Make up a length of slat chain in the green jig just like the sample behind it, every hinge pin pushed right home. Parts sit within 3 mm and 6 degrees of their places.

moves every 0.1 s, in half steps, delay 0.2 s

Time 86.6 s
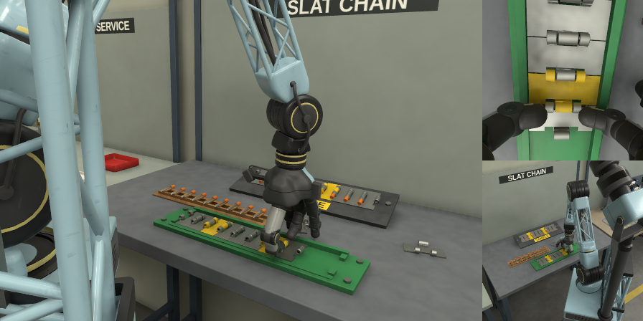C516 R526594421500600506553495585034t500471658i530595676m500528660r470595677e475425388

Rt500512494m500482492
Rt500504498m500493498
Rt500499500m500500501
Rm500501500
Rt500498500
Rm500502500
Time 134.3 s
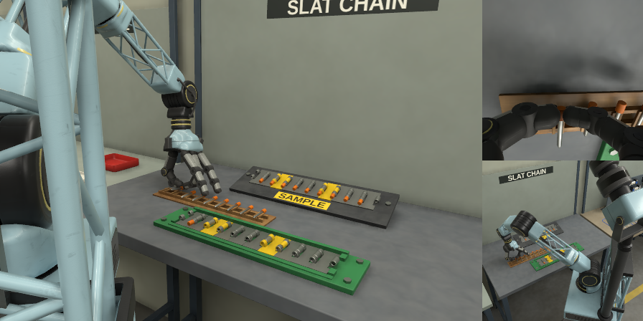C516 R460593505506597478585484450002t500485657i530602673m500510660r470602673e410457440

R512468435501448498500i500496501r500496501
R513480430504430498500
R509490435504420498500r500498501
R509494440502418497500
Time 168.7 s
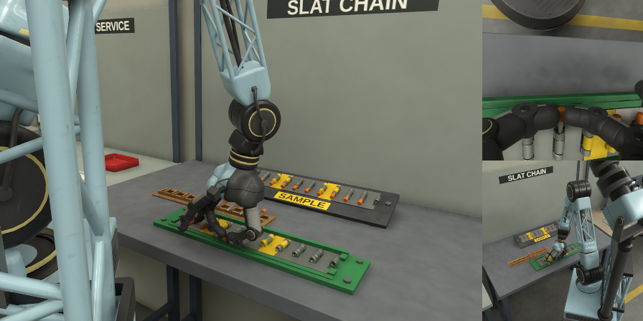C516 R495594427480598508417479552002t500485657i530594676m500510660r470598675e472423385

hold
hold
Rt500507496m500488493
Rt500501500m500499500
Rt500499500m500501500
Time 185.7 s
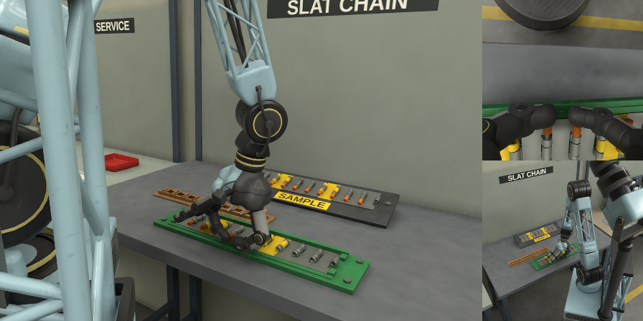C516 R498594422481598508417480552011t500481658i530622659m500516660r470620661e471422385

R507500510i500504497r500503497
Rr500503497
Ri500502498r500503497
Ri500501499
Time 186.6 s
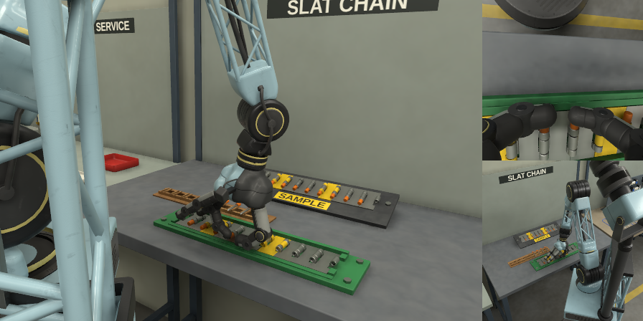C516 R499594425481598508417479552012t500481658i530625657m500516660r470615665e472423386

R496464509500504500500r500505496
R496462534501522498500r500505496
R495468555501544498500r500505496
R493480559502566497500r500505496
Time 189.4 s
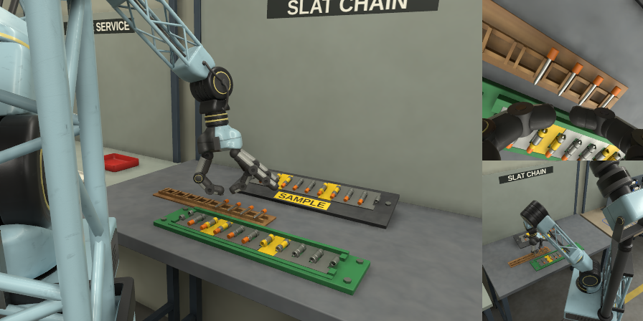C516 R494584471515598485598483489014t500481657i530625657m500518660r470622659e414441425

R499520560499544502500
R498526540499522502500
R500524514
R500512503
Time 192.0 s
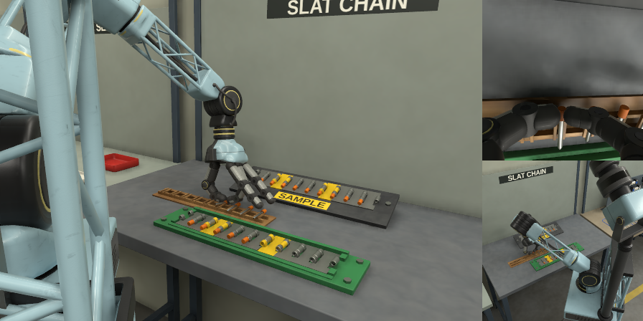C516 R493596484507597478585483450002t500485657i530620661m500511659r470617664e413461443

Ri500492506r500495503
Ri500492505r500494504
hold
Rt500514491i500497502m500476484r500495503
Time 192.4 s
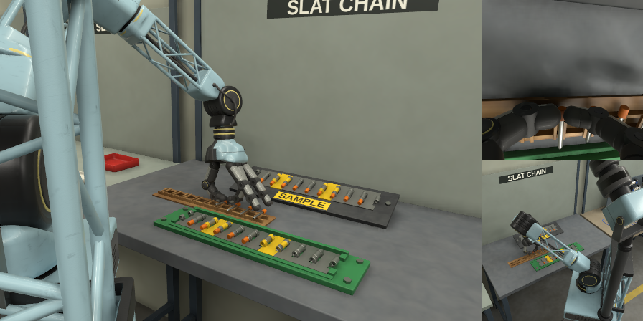C516 R493596484507597478585483450002t500486658i530612668m500511660r470610669e413461443

Ri500496502
Ri500495503
Ri500497502r500498501
Ri500497501r500498501
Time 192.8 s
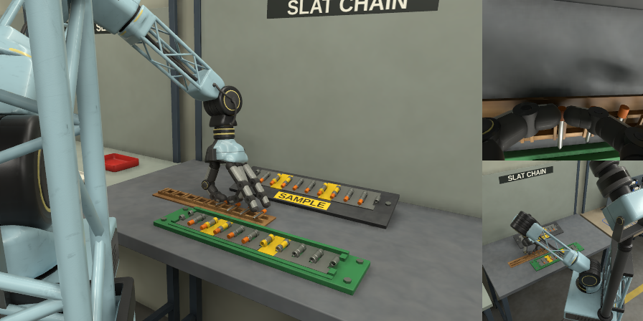C516 R493596484507597478585483450002t500486658i530605672m500511660r470603673e413461443

hold
Ri500499500r500498501
R500498500i500497501r500498501
R498482499i500495502r500498501
R499464494500498500500e492482484
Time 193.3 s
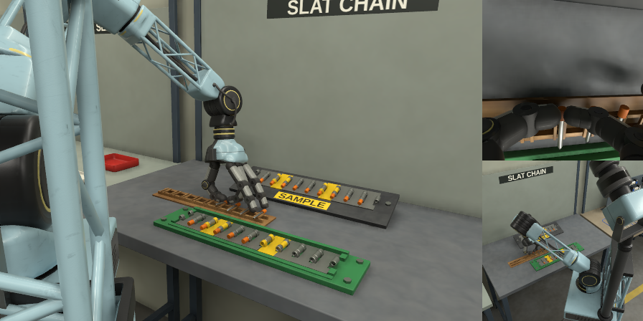C516 R493596484507597478585483450002t500486658i530600674m500511660r470601674e413461443

R503452475500488500500e491464471
R508452454501474498500e494446457
R510464438503452500500e500432441
R509478433504434498500
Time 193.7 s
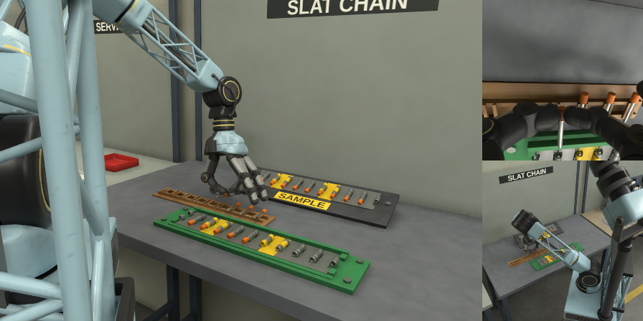C516 R494589480508597479588483455002t500486658i530596676m500511660r470600674e412457440

R509490435504424498500
R509494440504420498500
R510496441506420499500
R509498443506422499500
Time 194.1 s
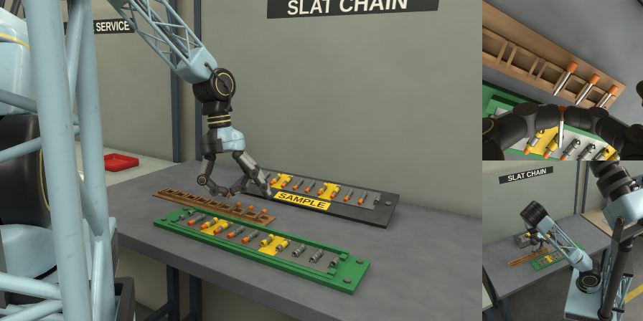C516 R496585467517598489599483502002t500486658i530596676m500511660r470600674e414441426

R509498450504430501500
R507500459503440500500
R508500461502446501500
R507498463503450502500e552472448
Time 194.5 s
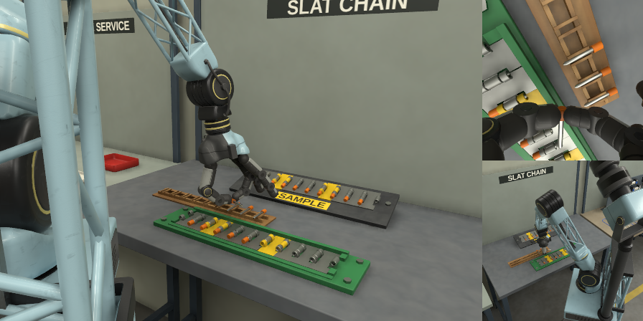C516 R498584456520598503583482553002t500486658i530596676m500511660r470600674e427427409

R507498466503452502500e544478455
R506500467503454502500e541484460
R506500467500454503500e539486462
R507498466500456503500e538488463
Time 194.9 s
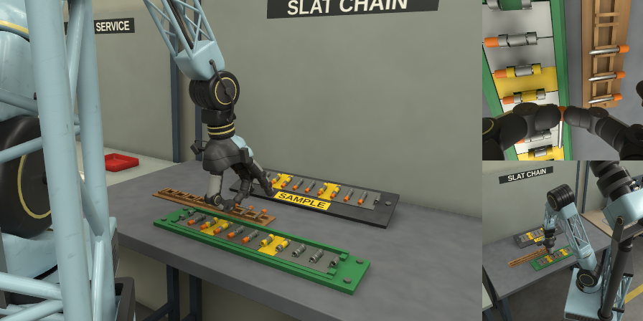C516 R499584449516598512558481579002t500486658i530596676m500511660r470600674e438421398

R506500467502456504500e535490468
R506500470502456504500e533492472
R508500469500454503500e529494476
R507500466500452503500e532496476
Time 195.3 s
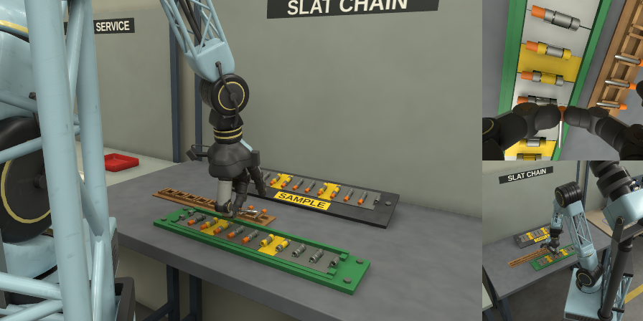C516 R501584442510598517530481593002t500486658i530596676m500511660r470600674e446419391

R506500467500452503500e533496474
R510500465500448503500e537498472
R511500461499442504500e539500476
R511500454498436506500e538502481
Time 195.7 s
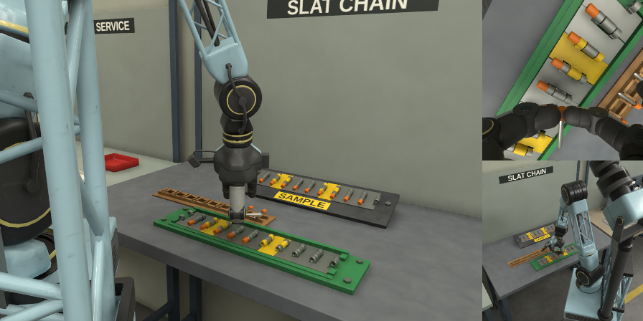C516 R502584435501598519496481598002t500486658i530596676m500511660r470600674e453417385

R510502451498428506500e538504485
R512504445498422506500e539506491
R514508439498420506500e538508495
R515516434497428505500
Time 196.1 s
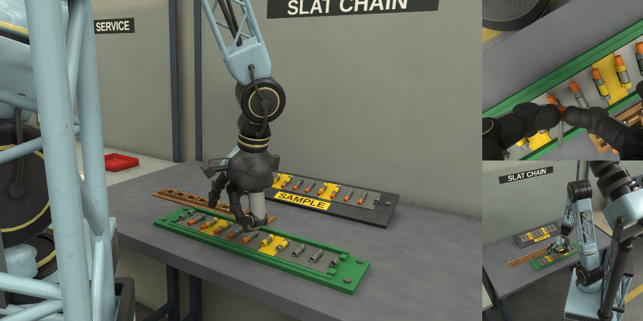C516 R504584425489598516450480584002t500486658i530596676m500511660r470600674e461418381

R512528438496450502500
R509538450497472500500
R505536472e538516505
R501528491500498500500
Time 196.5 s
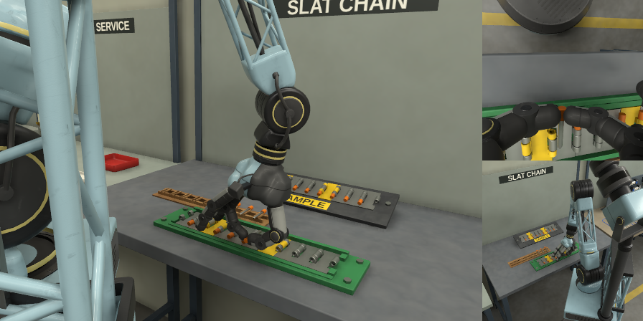C516 R507589412480598508419479555002t500486658i530596676m500511660r470600674e469420380

R498514499500500500500
hold
R500500500
hold
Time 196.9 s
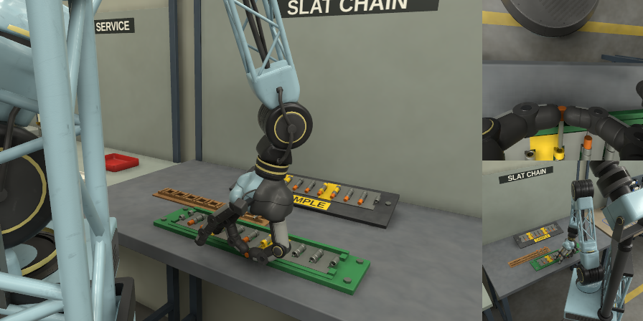C516 R507594410480598507417479552002t500486658i530596676m500511660r470600674e475422381

R502502501
R502504504501500498500
R503504507
R504502508
R504500508
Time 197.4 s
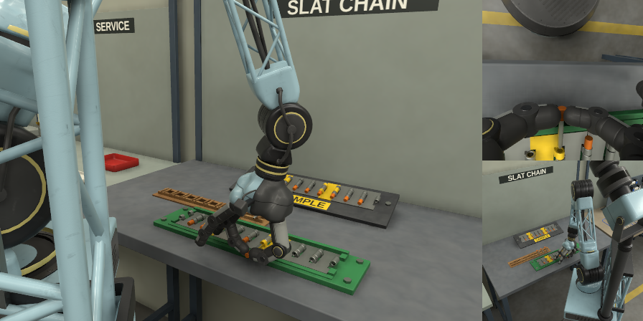C516 R507594410480598507417479552002t500486658i530596676m500511660r470600674e476423381

hold
hold
hold
R502500504
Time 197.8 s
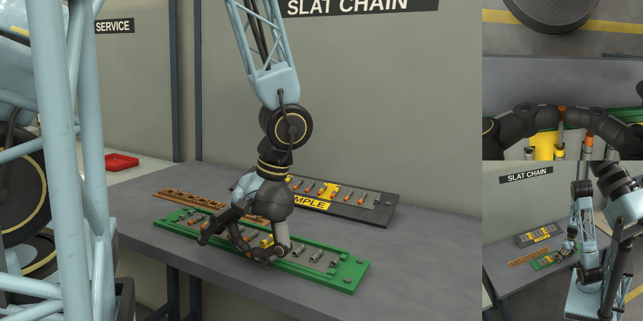C516 R508594411480598507417479552002t500486658i530596676m500511660r470600674e476423382

R506500509
R510500514
R513500519
R514500522
R513500524
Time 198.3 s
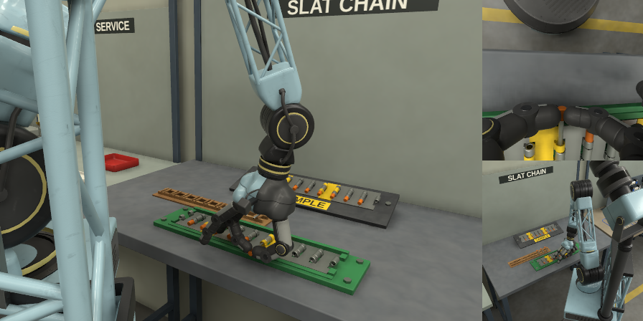C516 R509595413480598507417479552002t500486658i530596676m500511660r470600674e476424383

R510500520
R508500513
R504500508
hold
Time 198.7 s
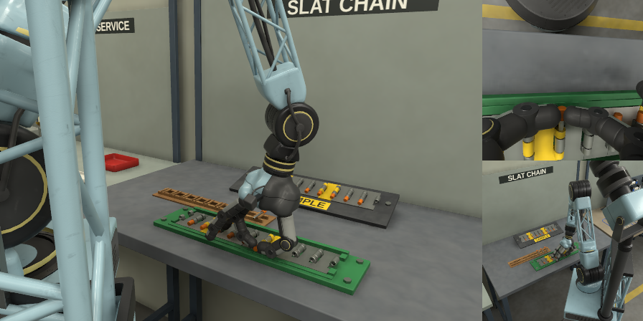C516 R512594418480598507417480552002t500486658i530596676m500511660r470600674e477425386

R500500500
hold
Rt500511494m500481488r500499500
Rt500504498m500493496
Rt500499500m500500501r500501500
Rm500501500r500501500
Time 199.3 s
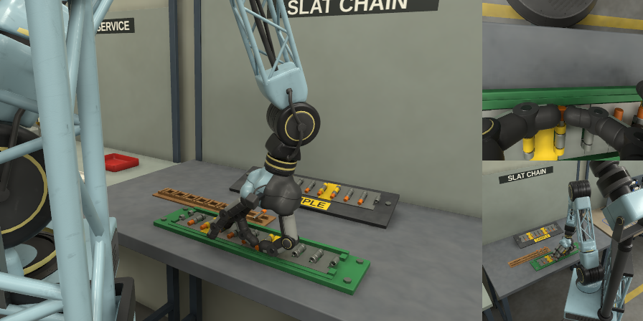C516 R512594419480598507417479552002t500486658i530596676m500511660r470599675e478425386

Rt500499500m500501500
Rt500498500m500501499
Rt500496500m500503500
Rt500494500m500505500
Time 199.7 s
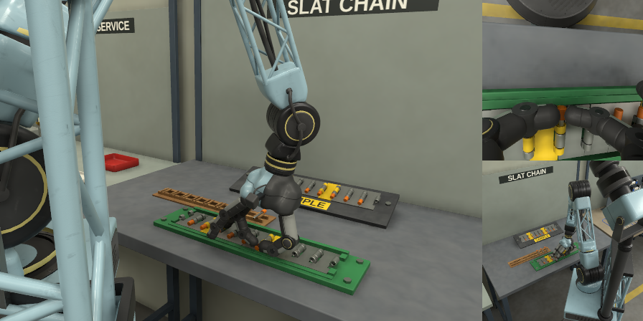C516 R512594419480598507417480552004t500485658i530596676m500512661r470600675e478425386

Rm500503500
Rt500495501
Rt500496501
hold
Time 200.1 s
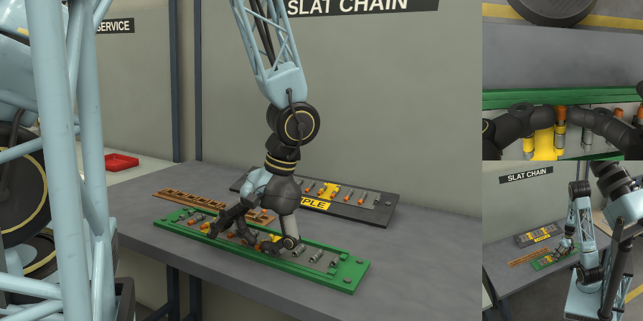C516 R512594419481598507417480552012t500481657i530596676m500516660r470600675e478425386

R500500497
R493500490t500498501
R484502481t500499501
R477500484
R474500491t500500501
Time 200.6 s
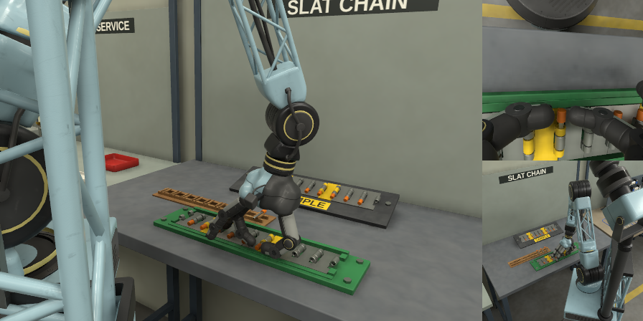C516 R511594417481598507417480552014t500479657i530596676m500516660r470600675e477425385

R476500503
R483498510t500501501
R494500515t500502500
R502500518
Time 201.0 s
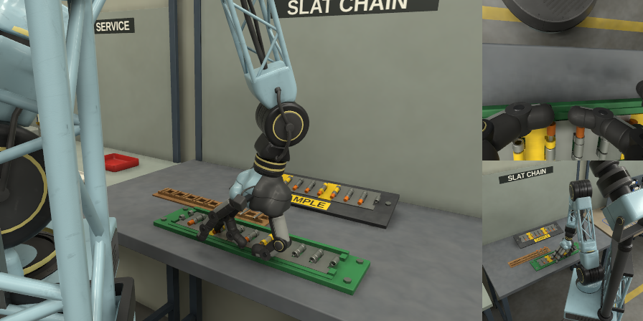C516 R507594416481598508417479552014t500479658i530596676m500516660r470600675e475423384

R507500517
R508500513t500501500
Rr500499500
hold
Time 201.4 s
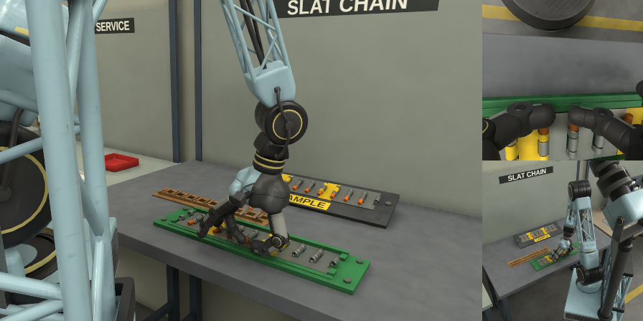C516 R507594420480598507417479552013t500480658i530596676m500516660r470600674e475424385

hold
R501498498i500513493m500502500r500510494
R498492496i500520489r500514491
R497478498i500520488r500518488
R497464508500504500500i500516489r500516488
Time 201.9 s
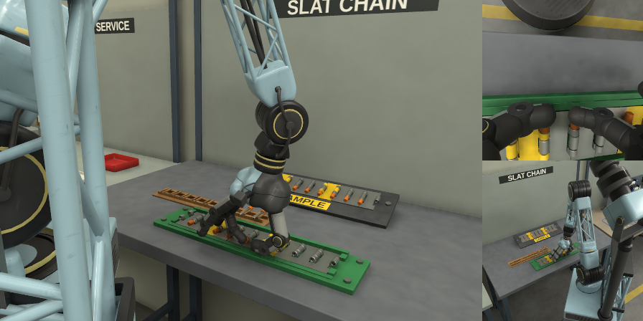C516 R507594419480598508417479552013t500480658i530601673m500517660r470604672e475424385

R497462532501522498500i500511491r500511491
R496468554501542498500r500507494
R494478557502562497500i500505496
R494488550502576497500
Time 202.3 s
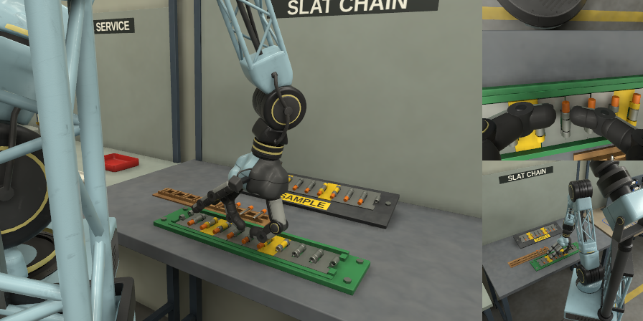C516 R506587424482598510423480561014t500480658i530621660m500518660r470622659e470421382

R494494543503582495500
R494496540502580494500
R494498535501570496500
R494498533501560496500e459500527
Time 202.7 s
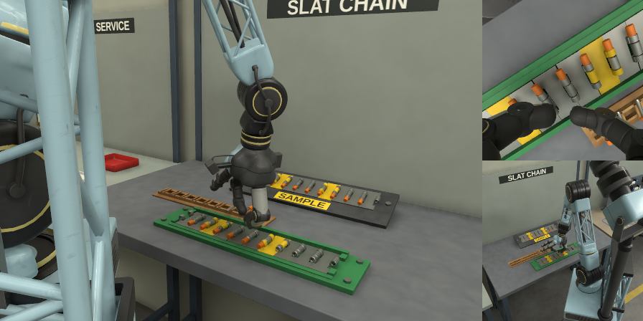C516 R506584434493598518466480592014t500481658i530625657m500518660r470624657e462419383

R496500529501556496500e456502530
R495500528501552496500
R496500527500550497500
R497500525498548496500e463506528
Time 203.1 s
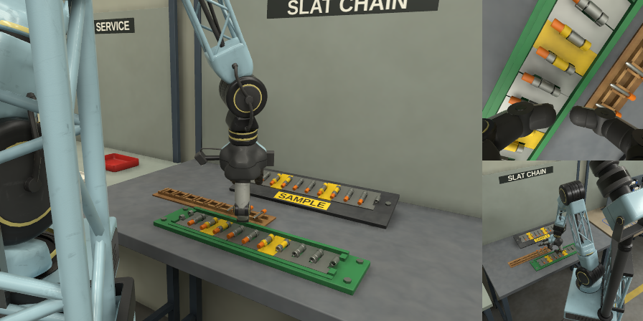C516 R505584441505598519510481598014t500481658i530625657m500518660r470624657e453419389

R497500525498546496500e467508526
R497498525498546496500e466510530
R497500528498548499500e463512535
R496500527498548499500e463514538
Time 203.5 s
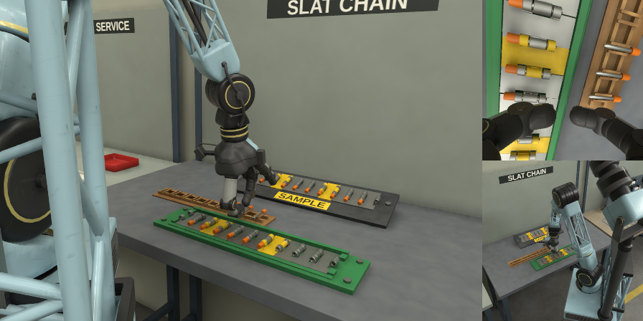C516 R504584446513598515543481589014t500481658i530625657m500518660r470624657e446420395

R496500527497550498500e459518540
R497500528497552498500
R498502530497552498500
R497502535497560498500
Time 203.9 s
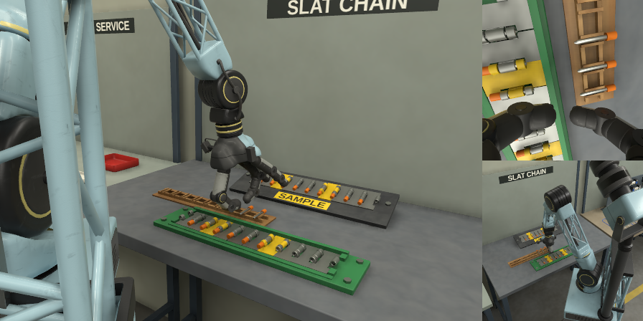C516 R504584452518598507571482568014t500481658i530625657m500518660r470624657e438423402

R497500539494574498500
R496500547494582498500
R498502548494582498500
R498504548494582501500
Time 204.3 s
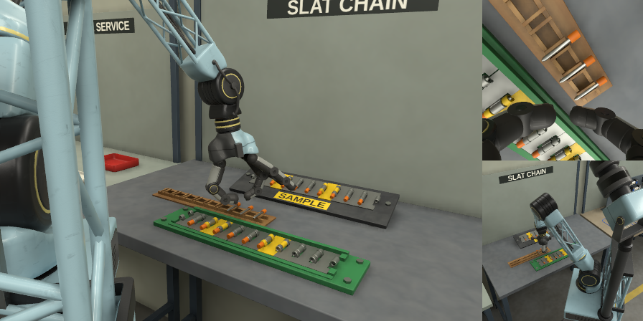C516 R503584459519598494595483526014t500481658i530625657m500518660r470624657e424432416

R498504550496582502500
R498510558496572502500
R499516563496554502500e509562556
R498524550499532502500
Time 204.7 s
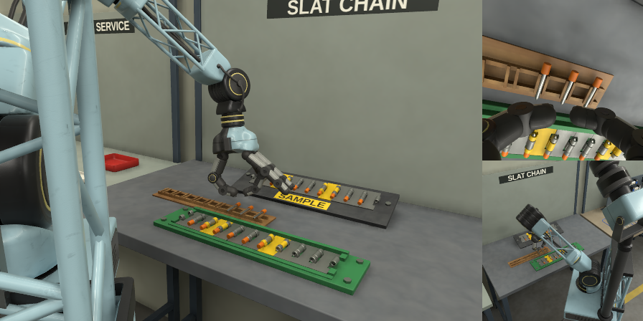C516 R502585470511598481593483468014t500481658i530625657m500518660r470624657e414448433

R500528527
R499520509502502501500
hold
hold
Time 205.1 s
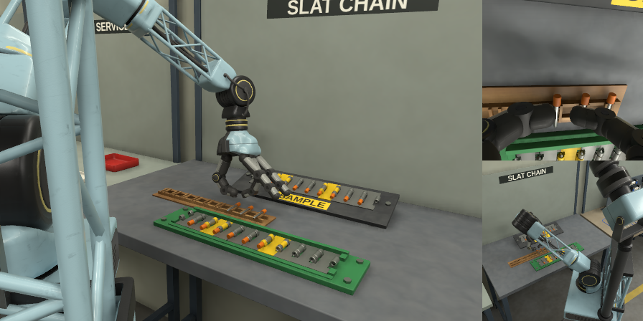C516 R502590478506597478585483450014t500481658i530625657m500518660r470624657e416458442

hold
R500512497
R500526497
R498530499
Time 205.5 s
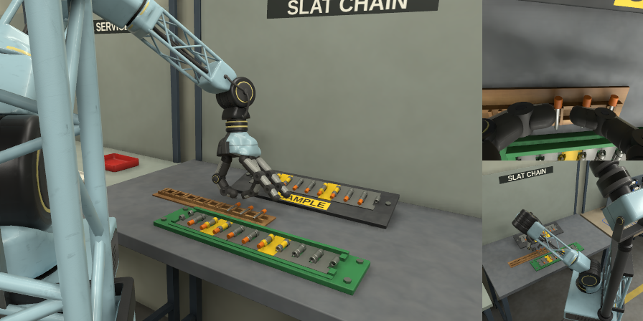C516 R502590478506597478585483450014t500481658i530625657m500518660r470624657e416459442

R498524499
R500514497
hold
hold
